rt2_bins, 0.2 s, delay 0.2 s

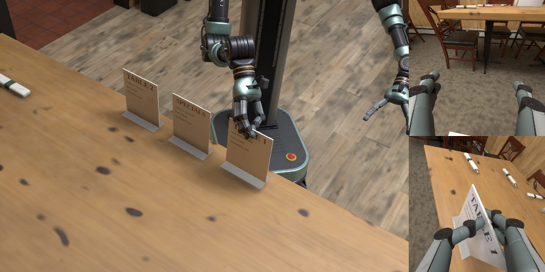R 669 -255 949, 77 4 -64, 36 -85 39, 0, tips 0 5 137, 12 16 149, -12 16 149. L 451 308 713, 71 -53 -47, -61 -79 -5, 126, tips 0 75 145, 12 -74 147, -12 -74 147. Camera 1600 -573 1858, -71 14 -69, 17 99 3

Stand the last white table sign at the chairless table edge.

0 128 128 126 128 128 128 255 128 128 128 128 128 128 128 128 128 128 128 128 128 128 128 0 128 128 128 128 128 128 128 128 128
